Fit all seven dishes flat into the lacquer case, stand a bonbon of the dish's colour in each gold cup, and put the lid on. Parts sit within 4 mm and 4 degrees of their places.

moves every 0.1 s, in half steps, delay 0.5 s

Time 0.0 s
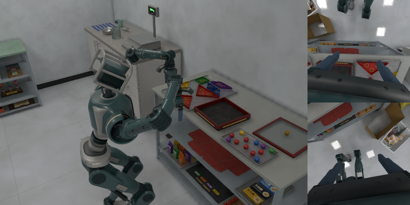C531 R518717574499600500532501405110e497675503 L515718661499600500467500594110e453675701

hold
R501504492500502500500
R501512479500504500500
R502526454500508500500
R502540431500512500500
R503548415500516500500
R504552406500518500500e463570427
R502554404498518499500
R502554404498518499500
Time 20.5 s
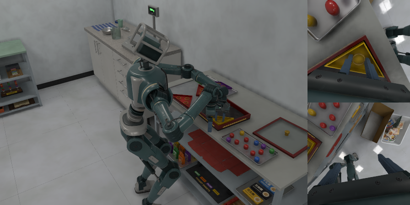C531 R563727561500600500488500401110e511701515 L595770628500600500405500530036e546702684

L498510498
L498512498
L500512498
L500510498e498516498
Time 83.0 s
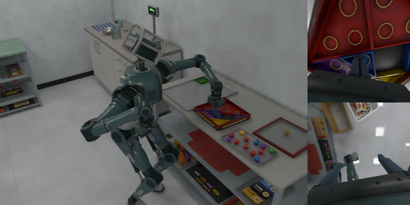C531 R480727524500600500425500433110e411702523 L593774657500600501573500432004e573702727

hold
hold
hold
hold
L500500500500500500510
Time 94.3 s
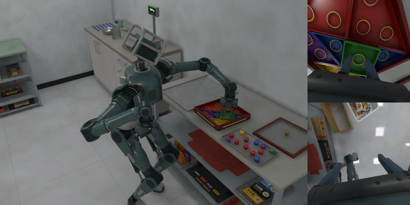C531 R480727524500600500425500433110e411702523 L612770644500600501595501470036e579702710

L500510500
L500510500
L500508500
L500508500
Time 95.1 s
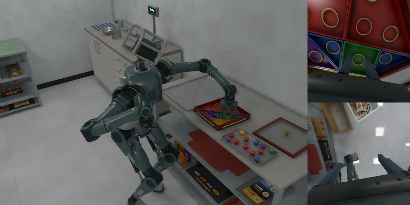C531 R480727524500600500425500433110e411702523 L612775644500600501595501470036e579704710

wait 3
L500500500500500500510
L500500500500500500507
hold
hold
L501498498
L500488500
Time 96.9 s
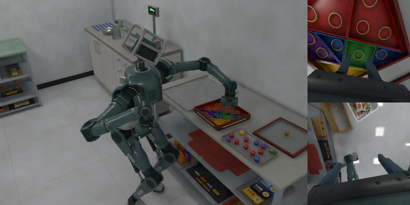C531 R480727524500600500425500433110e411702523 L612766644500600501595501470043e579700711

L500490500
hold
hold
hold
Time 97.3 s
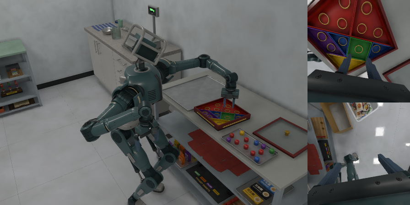C531 R480727524500600500425500433110e411702523 L612751644500600500595500470043e578695712

B500499503
B501498509
B503496519
B505494530
B506491539
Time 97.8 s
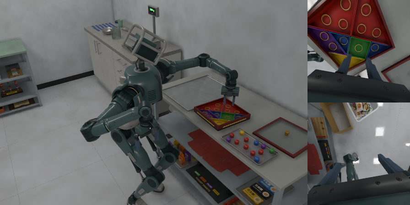C531 R480727524500600500425500433110e411702523 L612749644500600500595500470043e578694712

B507489548
B508488555
B509487563
B510485570
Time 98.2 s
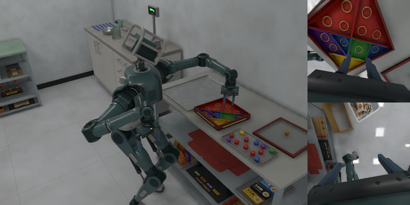C531 R484727523500600500428500431110e417702518 L612749648500600500596500473043e575694716

B511484575
B512483579
B513482582
B513482585
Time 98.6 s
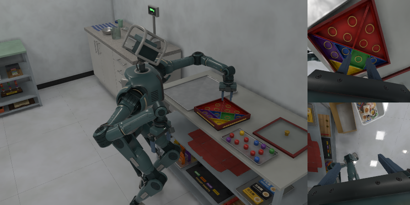C531 R499727521500600500437500423110e432702510 L611749661500600500599500485043e567694723

B513482585
B513482585
B513482582
B512483580
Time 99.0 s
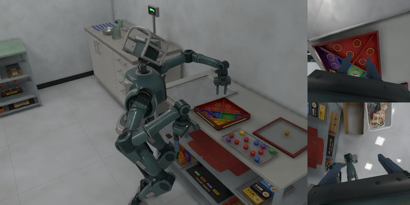C531 R530727525500600500457500410110e472702496 L605749687500600500600500509043e545694738

B511484575
B511485571
B510486565
B509488557
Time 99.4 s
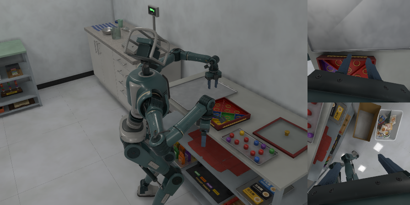C531 R560727535500600500481500402110e510702493 L592749711500600500594500533043e522694746

B507489549
B506491541
B504493532
B503496522
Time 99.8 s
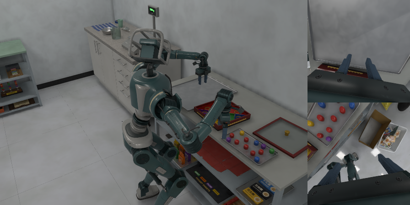C531 R580727548500600500500500400110e535702497 L579749727500600500586500551043e506694747

B502498512
hold
hold
hold
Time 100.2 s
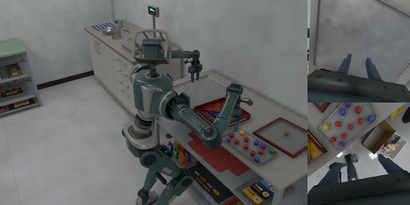C531 R594727561500600500515500401110e557702503 L566749738500600500578500563043e491694747

hold
hold
E499500
E486500
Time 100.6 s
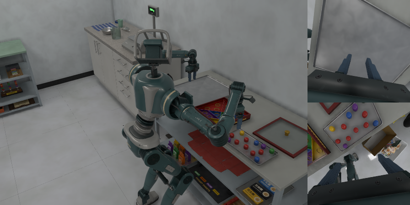C531 R598727565500600500519500402110e563702506 L562749741500600500575500566043e487694747

E461500
E429500
E396500
E369500
E349500
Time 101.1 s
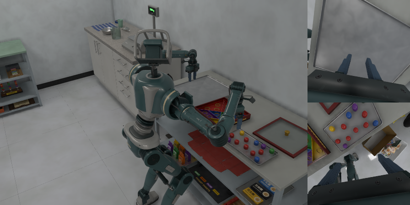C531 R598727565500600500519500402110e563702506 L562749741500600500575500566043e487694747

E339500
E339500
E350500
E370500
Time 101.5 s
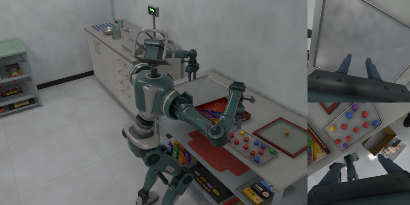C531 R598727565500600500519500402110e563702506 L562749741500600500575500566043e487694747

E399500
E433500
hold
hold
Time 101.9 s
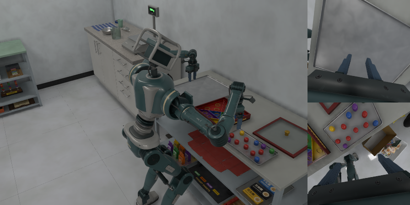C531 R598727565500600500519500402110e563702506 L562749741500600500575500566043e487694747

hold
hold
hold
hold
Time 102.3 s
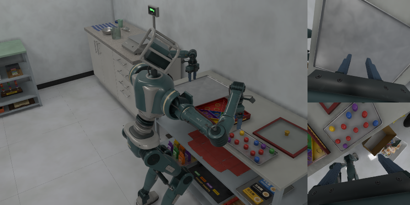C531 R598727565500600500519500402110e563702506 L562749741500600500575500566043e487694747

R502502502500500500460
R508510510500502500460
R515524520500504500460
R529544539500506500460
R542560553500508500460
R550570563500510498460e547456535
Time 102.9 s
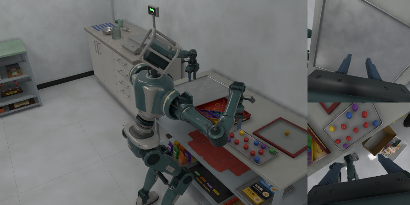C531 R598727565500600500519500402110e563702506 L562749741500600500575500566043e487694747

R552574568500512498465
R552578572502512498500
R554576572502510498500e562480566
R552574568502510498500
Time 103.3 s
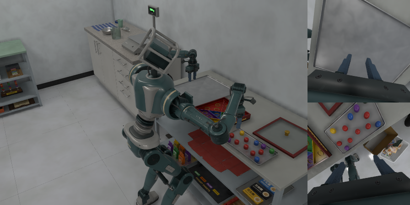C531 R602733571500600500515500401075e568695509 L562749741500600500575500566043e487694747

R550572565500510500500
R544562557500510498500
R535550547502508498500
R525534533502506498500
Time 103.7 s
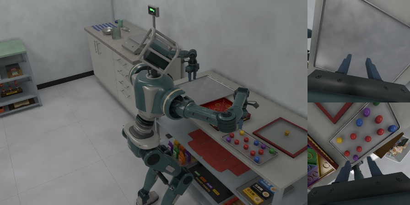C531 R613748585500600500507500400039e580688520 L562749741500600500575500566043e487694747

R515520520
R508508510
hold
hold
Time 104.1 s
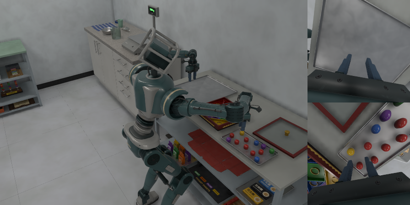C531 R622762597500600499500499400036e590688534 L562749741500600500575500566043e487694747

hold
R500512500
R500522500
R500528500
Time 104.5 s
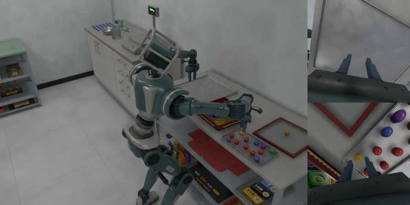C531 R625766601500600500498500400036e592689538 L562749741500600500575500566043e487694747

R500528502
R498524502
R498518500
R500510500
hold
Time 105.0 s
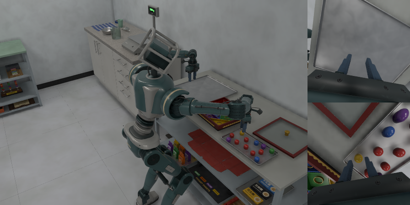C531 R625769601500600500498500400036e592690538 L562749741500600500575500566043e487694747

hold
R500498500500500500497
hold
R500500500500500500497
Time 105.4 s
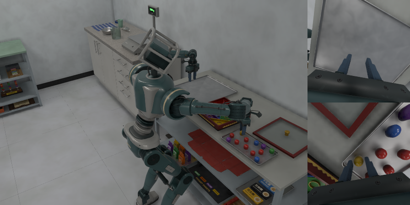C531 R625773601500600500498500400036e593691539 L562749741500600500575500566043e487694747

hold
R500500500500500500497
hold
R500500500500500500497
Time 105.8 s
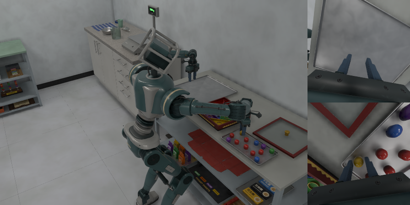C531 R625773601500600500498500400033e593691539 L562749741500600500575500566043e487694747

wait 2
R500484500
R500466502e496484496
R498446504e494478494
R492438508500502500500e492476492
R473448523500508500500e496478500
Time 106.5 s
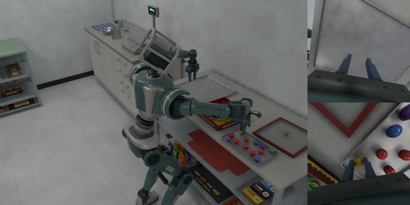C531 R625773601500600500498500400028e593691539 L562749741500600500575500566043e487694747

R451466543500512500500e504480516
R432484560500516500500e509480528
R422492572500518500500e515482542
R418498574502518500500e516484552
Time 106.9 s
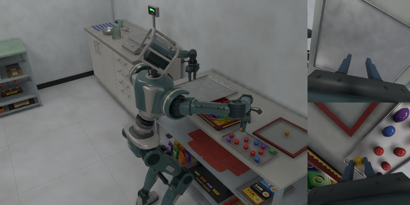C531 R624764602500600500498500400028e592688538 L562749741500600500575500566043e487694747

R420504572502518500500e516484556
R432512560502516500500
R445516548500512502500
R463516533500508502500
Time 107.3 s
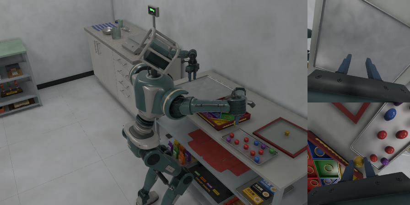C531 R612759613501600500487500401028e593684543 L562749741500600500575500566043e487694747

R477510521
R490506510502502500500
hold
hold
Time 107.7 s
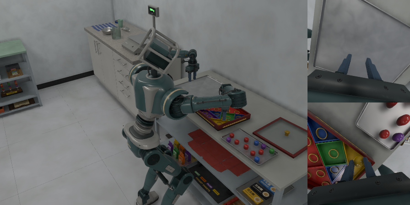C531 R598760624501600500477500403028e596681552 L562749741500600500575500566043e487694747

hold
R498512500
R496524500
R496530500
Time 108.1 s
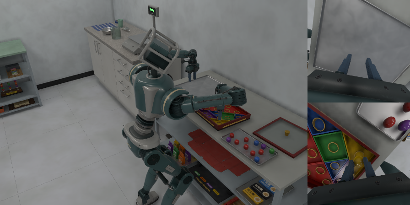C531 R594762628500600500474500403028e597682558 L562749741500600500575500566043e487694747

R498524498
R500520498
R500514500
R500508502
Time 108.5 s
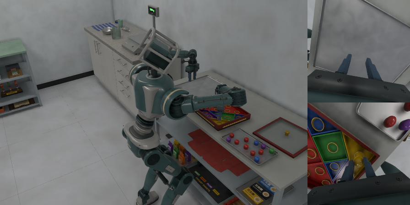C531 R594764628500600500474500403028e597682558 L562749741500600500575500566043e487694747

hold
R500500500
hold
R500500500500500500508
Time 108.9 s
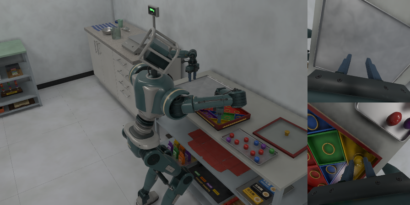C531 R593769628500600500474500403028e598685559 L562749741500600500575500566043e487694747

hold
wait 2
R500498500
R500486500
R502472496
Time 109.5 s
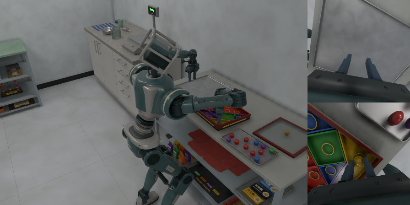C531 R593770628500600500474500403034e598685559 L562749741500600500575500566043e487694747

R509462482
R517464462
R528478435e480494433
R537494413e472502415
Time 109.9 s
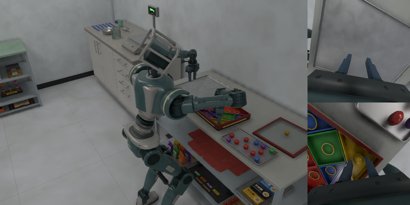C531 R593769628500600500474500403036e598685559 L562749741500600500575500566043e487694747

R541506405
R539512407498500500500e466532417
R532516421e470540433
R526518437
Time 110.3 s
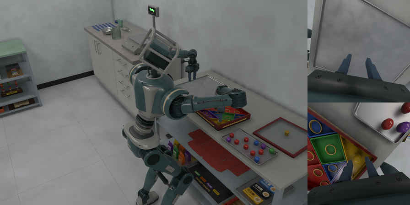C531 R595763625500600501474501403036e597683554 L562749741500600500575500566043e487694747

R517514458
R511510474
R504506488
R502502496
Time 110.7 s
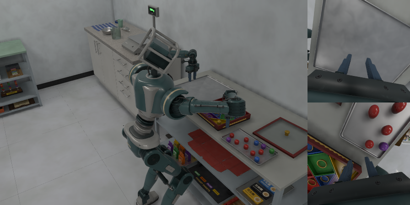C531 R603763606500600501474501403036e590686535 L562749741500600500575500566043e487694747

hold
hold
R500510500
R500520500
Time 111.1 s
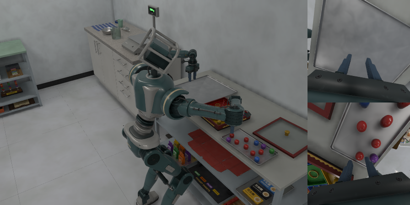C531 R607766597500600501474501403036e586691527 L562749741500600500575500566043e487694747

R500526498
R502524500
R500520500
R500516500
hold
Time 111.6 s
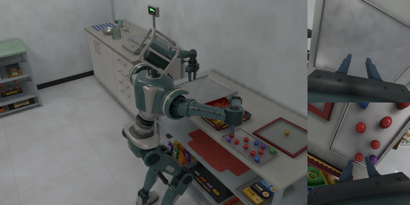C531 R607767596500600500474500403036e586691527 L562749741500600500575500566043e487694747

R500504500
hold
R500500500500500500497
hold
